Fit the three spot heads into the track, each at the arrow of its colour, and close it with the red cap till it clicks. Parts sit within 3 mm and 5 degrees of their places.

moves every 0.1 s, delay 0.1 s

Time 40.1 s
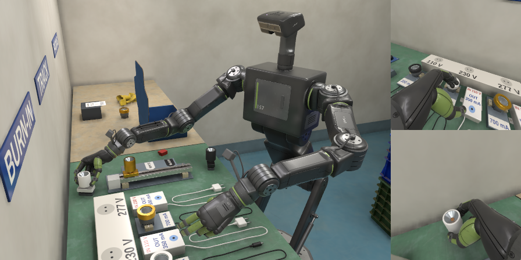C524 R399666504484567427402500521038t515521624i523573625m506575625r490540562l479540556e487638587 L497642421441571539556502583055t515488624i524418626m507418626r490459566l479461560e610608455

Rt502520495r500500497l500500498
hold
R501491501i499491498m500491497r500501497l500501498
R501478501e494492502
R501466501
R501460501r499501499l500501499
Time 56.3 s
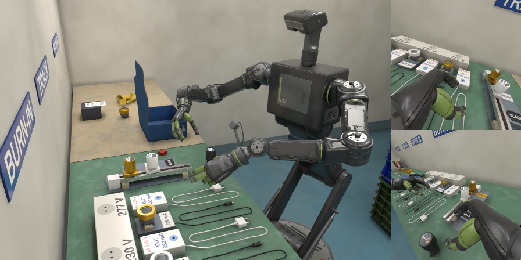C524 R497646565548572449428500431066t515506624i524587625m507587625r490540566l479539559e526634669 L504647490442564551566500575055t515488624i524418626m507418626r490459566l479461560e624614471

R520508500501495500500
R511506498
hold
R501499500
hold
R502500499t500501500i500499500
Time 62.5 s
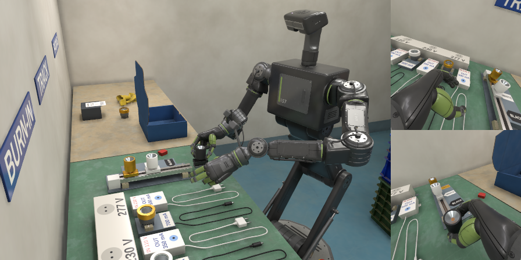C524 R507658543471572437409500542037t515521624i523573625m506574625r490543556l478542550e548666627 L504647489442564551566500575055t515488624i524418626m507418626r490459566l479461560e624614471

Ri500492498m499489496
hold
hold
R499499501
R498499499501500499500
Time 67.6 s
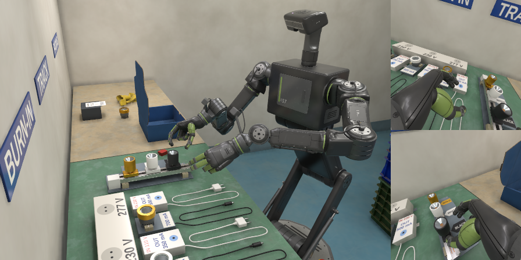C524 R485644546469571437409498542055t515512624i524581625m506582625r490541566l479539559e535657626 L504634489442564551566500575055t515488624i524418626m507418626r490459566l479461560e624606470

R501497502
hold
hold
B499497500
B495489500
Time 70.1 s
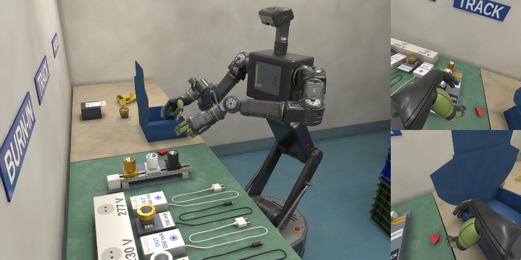C524 R471643610469571437409499542055t515512624i524581625m506582625r490541566l479539559e520657689 L489632553442564551566500575055t515488624i524418626m507418626r490459566l479461560e608606533

hold
hold
hold
Lt500502500i499498500m499504499
Lt500509501i497490501m498520489
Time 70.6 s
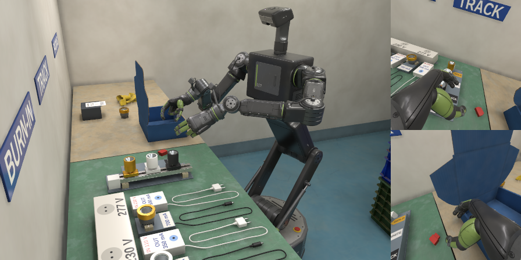C524 R470643609469571437409498542055t515512624i524581625m506582625r490541566l479539559e520657689 L489632552442564551566500575055t515488624i524418626m507418625r490459566l479461560e608606533

Lt500517500i494482499m499534471
Lt500521499i494481498m500530461
Lt500516498i494486497m502518462
Li497493498
hold
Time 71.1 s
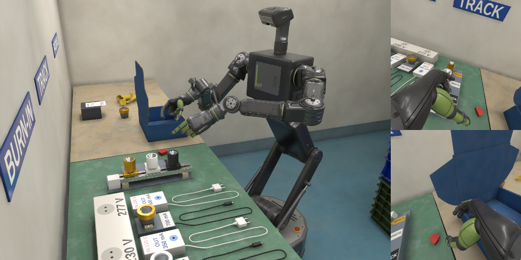C524 R471643609469571437409498542055t515512624i524581625m506582625r490541566l479539559e520657689 L489632552442564551566500575071t515511623i516395624m506456581r490459566l479461560e608606533

Lm500500496
L500500502t500496501i500504501
L495508509498500499500t500484502i500511502
L489518517497500497500t500484501i500513501
L483527525495501494500t500488500i500514500
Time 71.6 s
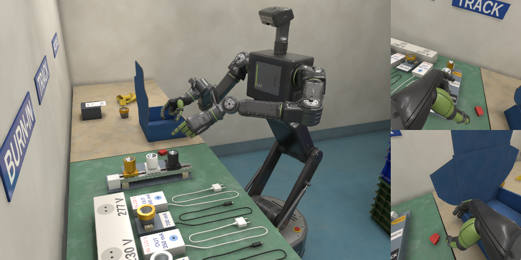C524 R471643609469571437409498542055t515512624i524581625m506582625r490541566l479539559e520657689 L486637556444566549566500575054t515499625i515405626m506456574r490459566l479461560e605608534

L479532530494501493500t500491500i500511500
L479533529494500494500t500495500i500506500
L481530526494500495500t500495500i500504500
L486523519495500496500t500493500i500506500l500500499
L491517513t500499500i500502500l500499500
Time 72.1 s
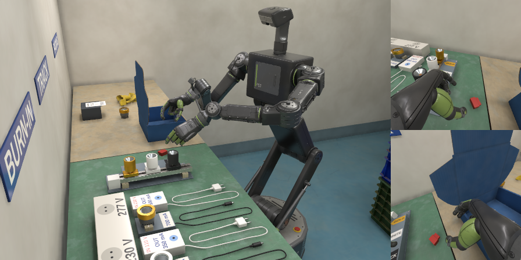C524 R470643609469571437409499542055t515512624i524581625m506582625r490541566l479539559e520657689 L476653569452576543567500574040t515491625i515416625m506456574r490459566l479461560e591613543

L496509506499500499500t500494500i500507500m500500499l500499499
Lt500502500i500498500m500500501l500500501
Lm500500501
Lm500500501
L501499501t500498500i500502500
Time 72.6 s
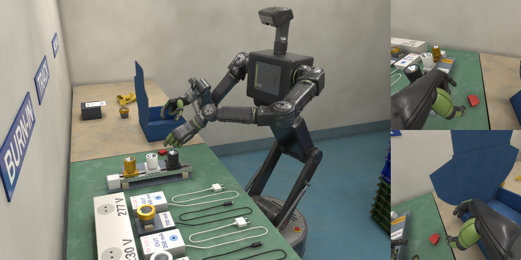C524 R470643609469571437409499542055t515512624i524581625m506582625r490541566l479539559e520657689 L474657571453578542567500574037t515489625i515417625m506456575r490459566l479461560e587615546

L496506505t500495500i500506500m500500499l500500499
L491515510t500497500i500503500
L488521514t500493499i500507499
L487523515t500501500i500499500
L487522515t500501500
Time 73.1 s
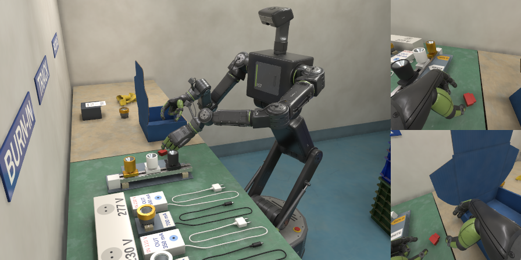C524 R470643610469571437409499542055t515512624i524581625m506582625r490541566l479539559e520657689 L469665576454578542567500574028t515483624i515424625m506456574r490459566l478461559e581619553

L487521514
L490517510
L494512507
L497505504
hold
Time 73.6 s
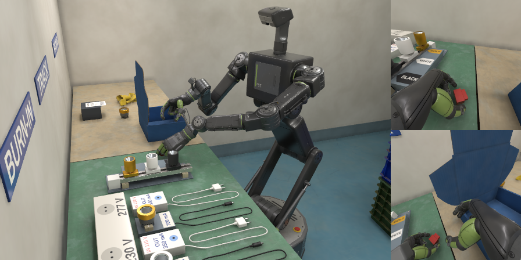C524 R470643610469571437409499542055t515512624i524581625m506582625r490541566l479539559e520657689 L463674581453578542567500574032t515486625i515420625m506456574r490459566l478461559e576623561

hold
L503499500t500495500i500505500
L504500500t500488500i500512500
Lt500488500i500512500
Lt500489500i500510500
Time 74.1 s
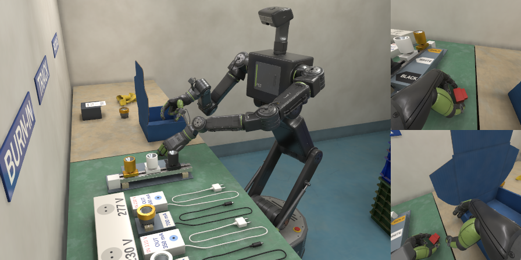C524 R470643610469571437409499542055t515512624i524581625m506582625r490541566l479539559e520657689 L464674581453578542567500574019t515477625i515429626m506456574r490459566l478461559e576624561

Lt500497499i500504499
Lt500491497i501511497m500500497r500500497l501499498
Lt501484495i502517495
Li502515496m500500497r500500497l501499497
Lt502482496i502517496m500500497r500500497
Lm500500497l500500498
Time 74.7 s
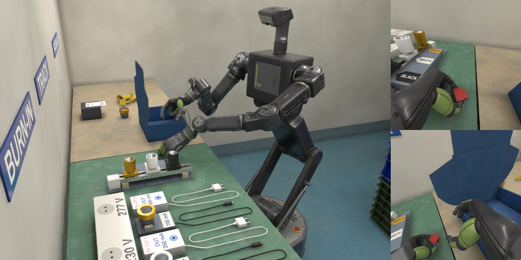C524 R470643610469571437409499542055t515512624i524581625m506582625r490541566l479539559e520657689 L464674581453578542567500574018t515476624i515431625m506456571r490459563l479460557e576624561

Lm500500497r500500497l500500498
hold
L502496500i503517495m500500497r500500497l500499498
R500499495500499500500 L503484499
R500499490499497500500 L505472497500498500500m500500497r500499497l500499498
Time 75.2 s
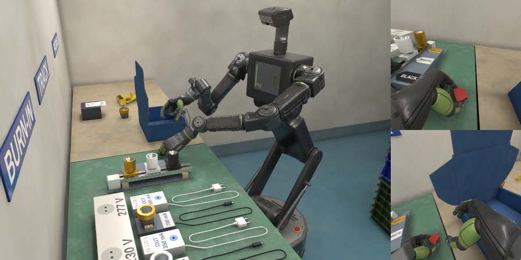C524 R470643610469571437409499542055t515512624i524581625m506582625r490541566l479539559e520657689 L464674581453578542567500574017t515476624i515431625m506456567r490459559l479460554e576624560

R499499487499495501500 L513470491500492500500
R499499485499493501500 L521474485500486500500
R499499484498492500500 L525481481500483500500m500499498r499499499l500499499
R498498483498492500500 L526488481500482500500
R497498482498491501500 L526493480500482500500
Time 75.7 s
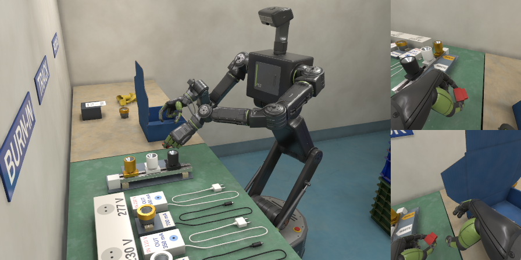C524 R469644602476570433405499533055t515512624i524581625m506582625r490541566l479539559e519656687 L471661575446578532552500585018t515476624i516431625m506456564r490458557l478459552e582620552

R497499482498491501500 L526496480500482500500
R497499482498491500500 L526498480500481500500
R497499482498491500500 L526498481500481500500e507497493
R497500482498491500500 L526499481500482500500e504488492
R498501482498491500500 L526500481500482500500e502482492
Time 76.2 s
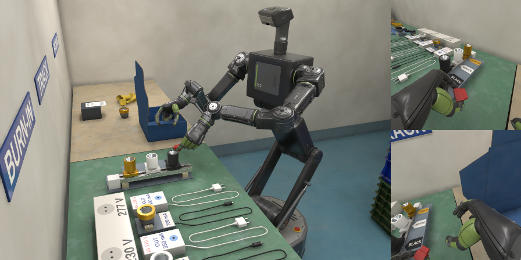C524 R467644591489567427401499514055t515512624i524581625m506582625r490541566l479539559e517654684 L486659562438577510516501599018t515476624i516431625m506455562r490458556l478458551e589618546

R498501483497492500500 L526500480500481500500e500482494
R498503484498492500500 L525501480500481499500e499481495
R498504486498493500500 L524502480500482499500e498484497
R498504488498494500500 L524503479499483500500e500488497
R499504490499495500500 L523507479500484500500e502493497
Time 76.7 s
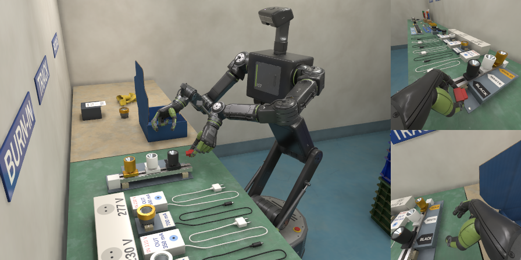C524 R466646581501565424400500499055t515512624i524581625m506582625r490541566l479539559e515652682 L500660550438577488482501598018t515476624i516431625m506455562r490458556l478458551e589609543

R499504491499496500500 L520511479500487500500
R499504492 L511515485500493499500
R500503494500499501500 L503517493
R500501497 L499511498
hold
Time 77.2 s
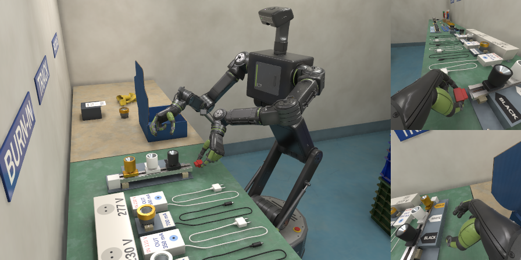C524 R465648577505564423400500494055t515512624i524581625m506582625r490541566l479539559e515651680 L506667542441578479467501594018t515476624i516431625m506455562r490458556l478458551e591611543

hold
hold
hold
L499499500500500501500
L496499499500499502500
L495499499
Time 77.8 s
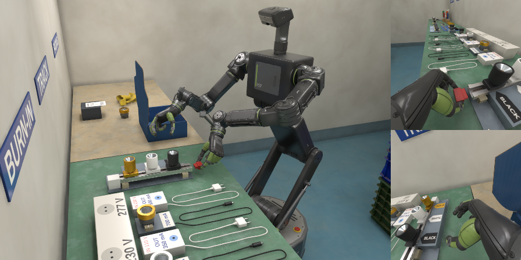C524 R465648576504564423400500494055t515512624i524581625m506582625r490541566l479539559e515651680 L505668541440577479467500594018t515476624i516431625m506455562r490458556l478458551e590612543

L496499499
L496499499
L496499499
L496498499
L496498499
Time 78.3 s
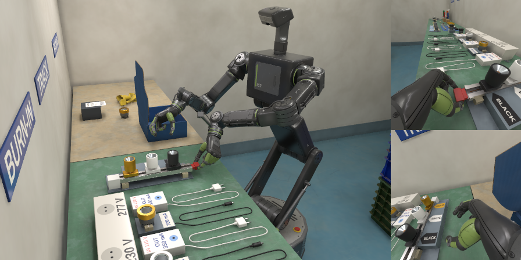C524 R465648577504564423400500494055t515512624i524581625m506582625r490541566l479539559e515651680 L502668540440577478466500594018t515476624i516431625m506455562r490458556l478458551e588612544

L496499499
hold
hold
hold
L500499500501498500500t504470490i504528490m500500501
